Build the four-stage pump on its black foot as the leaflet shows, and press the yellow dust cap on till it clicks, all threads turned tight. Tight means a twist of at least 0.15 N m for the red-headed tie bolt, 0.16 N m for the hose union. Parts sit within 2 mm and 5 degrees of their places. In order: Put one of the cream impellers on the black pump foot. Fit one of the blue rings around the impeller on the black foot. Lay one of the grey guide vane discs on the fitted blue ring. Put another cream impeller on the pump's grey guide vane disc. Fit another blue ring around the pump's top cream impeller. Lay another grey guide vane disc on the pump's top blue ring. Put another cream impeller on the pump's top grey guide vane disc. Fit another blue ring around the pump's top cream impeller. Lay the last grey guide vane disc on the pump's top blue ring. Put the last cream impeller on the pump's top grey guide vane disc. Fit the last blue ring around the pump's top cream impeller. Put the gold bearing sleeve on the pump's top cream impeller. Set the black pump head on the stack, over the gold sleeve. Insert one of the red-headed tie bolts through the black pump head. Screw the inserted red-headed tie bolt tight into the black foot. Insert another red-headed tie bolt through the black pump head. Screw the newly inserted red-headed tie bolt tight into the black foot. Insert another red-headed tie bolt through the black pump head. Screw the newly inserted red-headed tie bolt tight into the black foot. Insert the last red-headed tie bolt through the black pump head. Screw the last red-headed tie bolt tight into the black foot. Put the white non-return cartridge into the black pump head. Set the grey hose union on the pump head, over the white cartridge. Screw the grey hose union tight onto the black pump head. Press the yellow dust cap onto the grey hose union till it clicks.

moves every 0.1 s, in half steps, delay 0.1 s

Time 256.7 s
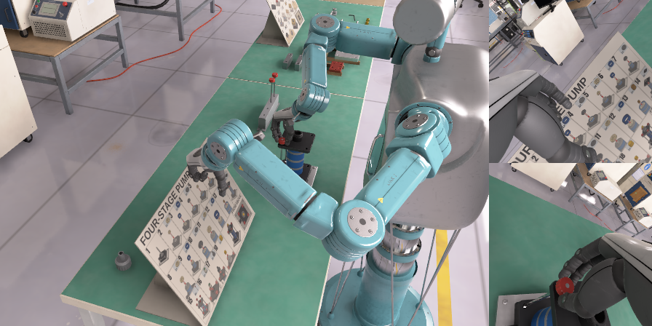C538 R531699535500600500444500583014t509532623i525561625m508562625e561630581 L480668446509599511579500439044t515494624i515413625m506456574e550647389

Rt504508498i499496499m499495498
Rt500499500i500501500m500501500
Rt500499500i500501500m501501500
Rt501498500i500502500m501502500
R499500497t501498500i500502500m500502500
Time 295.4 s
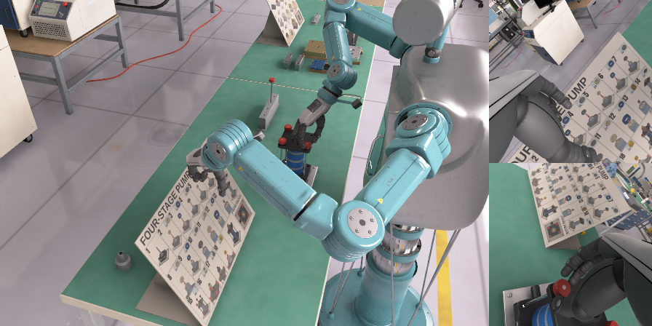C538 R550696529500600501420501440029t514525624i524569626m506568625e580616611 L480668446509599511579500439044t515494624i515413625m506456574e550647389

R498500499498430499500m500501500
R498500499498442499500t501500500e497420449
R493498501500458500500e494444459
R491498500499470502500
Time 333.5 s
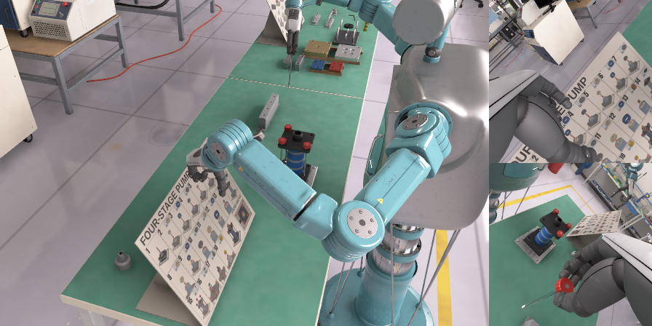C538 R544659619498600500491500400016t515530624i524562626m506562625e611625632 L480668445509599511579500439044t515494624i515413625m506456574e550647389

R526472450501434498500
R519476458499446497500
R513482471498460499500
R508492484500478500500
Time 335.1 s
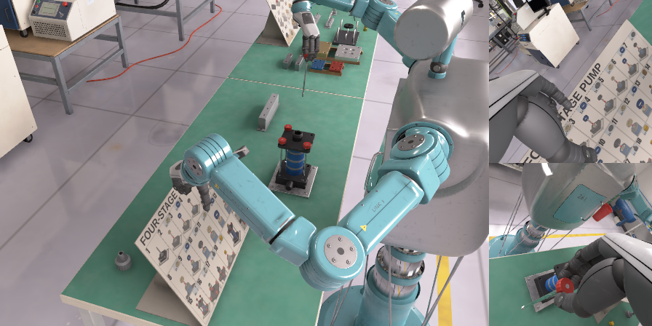C538 R554653588498600500526500403016t514530624i524562625m506562625e611623602 L469668431510599510573500432044t515494624i515413625m506456574e533647368

B493564472
B493563472
B493561473
B494557475
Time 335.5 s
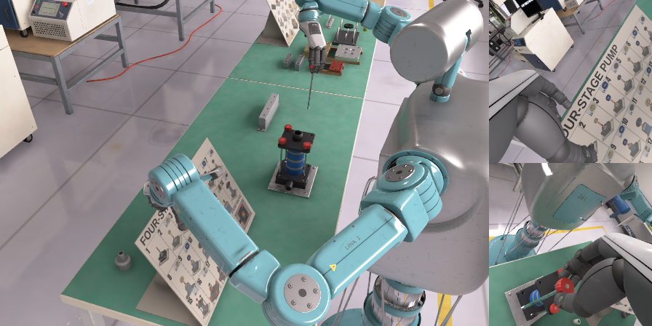C538 R555653566498600500517501401016t514530624i524562625m506562625e614623576 L457668417511599509567500426044t515494624i515413625m506456574e516647349

B494551477
B495543481
B496533485
B497523489
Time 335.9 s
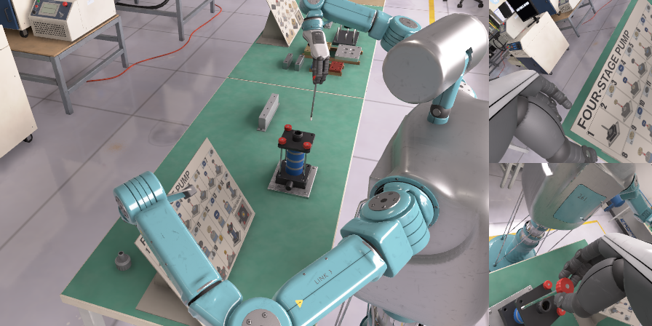C538 R555653551498600500511501401016t514530624i524562625m506562625e614623557 L448668408511599509562500422044t515494624i515413625m506456574e503647336

B498513494
hold
hold
hold
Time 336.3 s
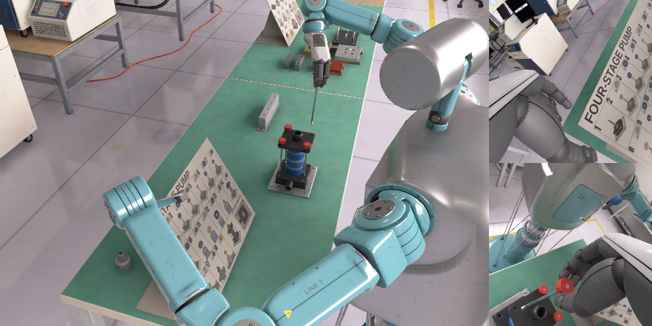C538 R556653549498600500510501401016t514530624i524562625m506562625e615623554 L447668407511599508561500421044t515494624i515413625m506456574e501647334

hold
hold
hold
hold
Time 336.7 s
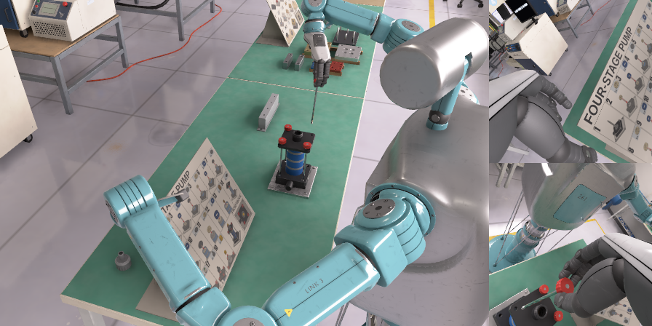C538 R556653549498600500510500401016t514530624i524562625m506562625e615623554 L447668407511599508562500421044t515494624i515413625m506456574e501647334

R501512498t502515496i499491497m500493498
R502524496
R502530496
R501530498
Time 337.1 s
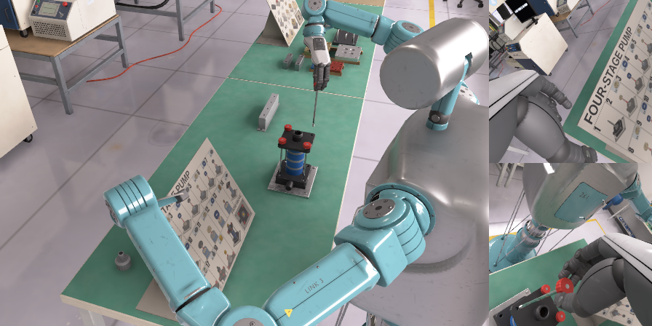C538 R556657548498600500510500401016t514530624i525561625m507562626e616625554 L447668407511599508562500421044t515494624i515413625m506456574e501647334

R502530496
R502526496
R501516498
hold
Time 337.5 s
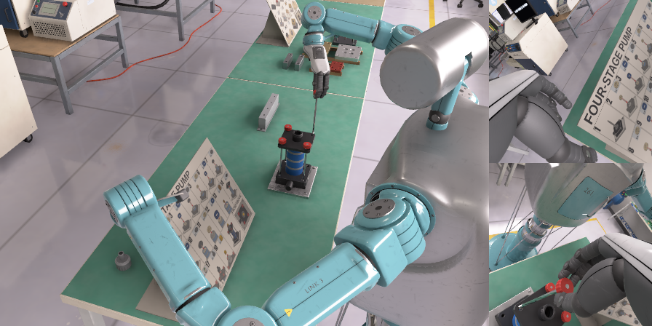C538 R556663547498600500510500401016t514530624i525561625m507562626e617627555 L447668407511599508562500421044t515494624i515413625m506456574e501647334

hold
hold
R500500504496500503500
R498500508493500505500t503515496
R498500508
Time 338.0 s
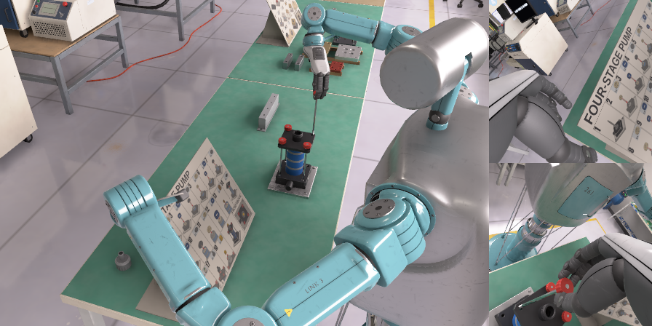C538 R556663548497600498510499401016t514530624i525561625m507562626e617628555 L447668407511599508562500421044t515494624i515413625m506456574e501647334

R499500502499500502500
R500500500
hold
hold
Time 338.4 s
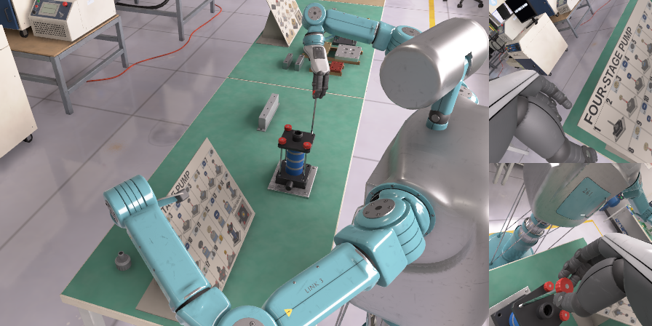C538 R556663549495600497510498401016t515530624i525561625m507562626e617628555 L447668407511599508562500421044t515494624i515413625m506456574e501647334

R500502500
R500506500
R500508500
R500508500
hold
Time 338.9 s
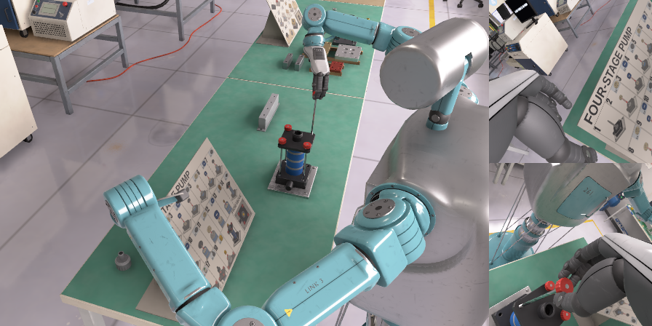C538 R556664549495600497510498401016t515530624i525561625m507562626e617629555 L447668407511599508562500421044t515494624i515413625m506456574e501647334

hold
hold
R499528497
R499556497
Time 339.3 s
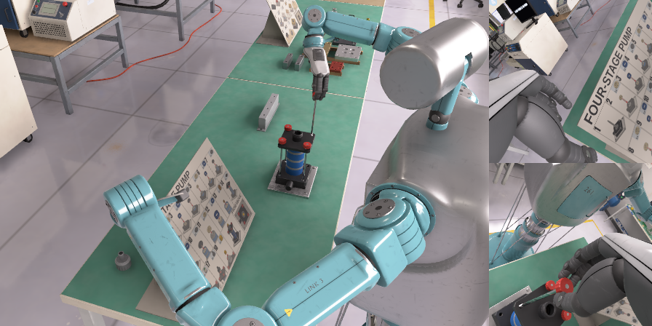C538 R556667548495600497510498401016t515530624i525561625m507562626e618630555 L447668407511599508562500421044t515494624i515413625m506456574e501647334

R501570498e508520502
R500572500e506518501
R500574500
R500574500
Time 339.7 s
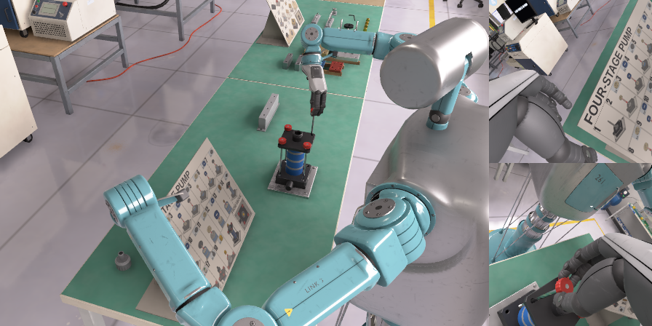C538 R556683548495600497510498401016t515530624i525561625m507562626e618635555 L447668407511599508562500421044t515494624i515413625m506456574e501647334

R500568500502500501500
R501560498
R501540498
R500522500
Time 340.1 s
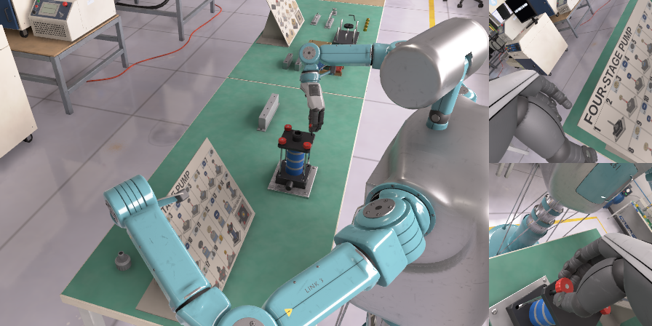C538 R556695548495600498510498401016t515530624i525561625m507562626e618640555 L447668407511599508562500421044t515494624i515413625m506456574e501647334

R499514502
R500514500
hold
hold
